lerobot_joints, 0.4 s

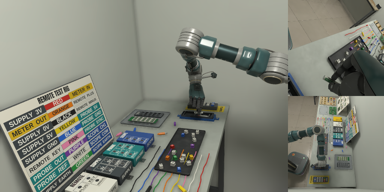R joints 132 56 84 106 68 93 -19, 29 -516 78, 7 -8 -99, 77 64 0, 0, tips 15 37 125, 16 57 126, 6 44 71, -10 41 62, -22 40 57. Torso joints 631. Base. Camera 1039 26 561, -70 -64 -32, -64 76 -10
{"j1.pos": 132.4, "j2.pos": 55.9, "j3.pos": 83.6, "j4.pos": 106.4, "j5.pos": 67.9, "j6.pos": 92.7, "j7.pos": -18.5, "grip.pos": 0, "thumb_x.pos": 15.2, "thumb_y.pos": 37.1, "thumb_z.pos": 124.9, "index_x.pos": 16.0, "index_y.pos": 57.1, "index_z.pos": 126.0, "middle_x.pos": 6.4, "middle_y.pos": 43.8, "middle_z.pos": 70.6, "ring_x.pos": -10.2, "ring_y.pos": 41.0, "ring_z.pos": 62.5, "little_x.pos": -21.7, "little_y.pos": 39.9, "little_z.pos": 56.9, "t1.pos": 631.2, "forward.pos": 0.0, "left.pos": 0.0, "turn_left.pos": 0.0}

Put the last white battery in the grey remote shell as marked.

{"j1.pos": 135.8, "j2.pos": 71.1, "j3.pos": 71.3, "j4.pos": 102.6, "j5.pos": 80.2, "j6.pos": 100.4, "j7.pos": -16.2, "grip.pos": 0, "thumb_x.pos": 15.5, "thumb_y.pos": 42.2, "thumb_z.pos": 123.6, "index_x.pos": 16.8, "index_y.pos": 52.2, "index_z.pos": 124.5, "middle_x.pos": 6.3, "middle_y.pos": 43.6, "middle_z.pos": 71.2, "ring_x.pos": -10.3, "ring_y.pos": 41.2, "ring_z.pos": 62.2, "little_x.pos": -21.3, "little_y.pos": 39.9, "little_z.pos": 56.9, "t1.pos": 631.3, "forward.pos": 0.1, "left.pos": 0.1, "turn_left.pos": 0.0}
